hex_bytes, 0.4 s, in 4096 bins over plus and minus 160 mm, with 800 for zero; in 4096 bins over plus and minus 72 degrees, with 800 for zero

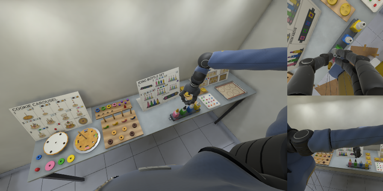R 338 714 532, -1 100 0, 81 1 -59, 6, tips 0 -16 177, 15 14 178, -15 10 178. Base. Head -15 50. Camera 893, 0 77 64, 100 0 0

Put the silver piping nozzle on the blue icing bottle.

9BCA7A8EE800800800F86800800800800800800800800800800800800800800
